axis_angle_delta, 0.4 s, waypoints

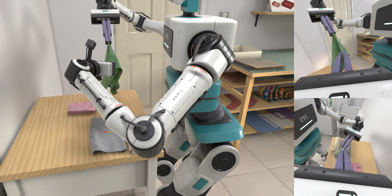R 384 -115 1112, -11 76 -64, 99 14 0, 2. L 371 -38 1027, -31 -93 -18, -95 32 0, 9. Base. Camera 292 841 1270, -7 -91 -41, -100 8 0

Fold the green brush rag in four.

right position: 0.0 0.0 0.0; rotation: 0.07 -0.82 0.56 0.1; gripper: 0.0
left position: -1.4 0.5 0.0; rotation: 0.06 0.02 1.00 7.7; gripper: 1.0
